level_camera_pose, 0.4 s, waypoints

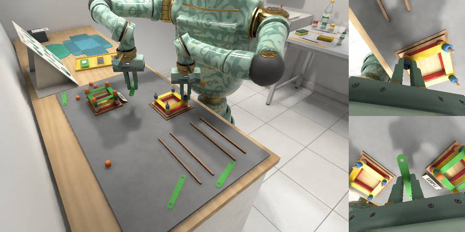R -174 422 715, 0 100 0, -100 0 -1, 17. L 35 481 721, 0 100 0, -100 0 3, 15. Base. Camera 550, -1 63 78, 100 2 0
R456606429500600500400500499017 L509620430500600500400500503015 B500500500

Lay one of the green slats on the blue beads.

R456606429500600501400500497010 L509622430500600500400500503030
